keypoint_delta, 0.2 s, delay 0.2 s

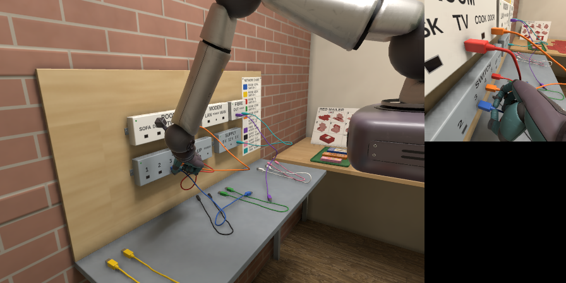R -122 296 784, -46 81 36, 62 0 78, 0, tips 18 36 106, 20 54 108, 7 43 70, -10 40 62, -21 39 56. Base. Camera 1278, -1 24 97, 100 4 0

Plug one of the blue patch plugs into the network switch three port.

R492499506500501499500501500t500511494i501488493m500500496r500500496l500500498 B500500500
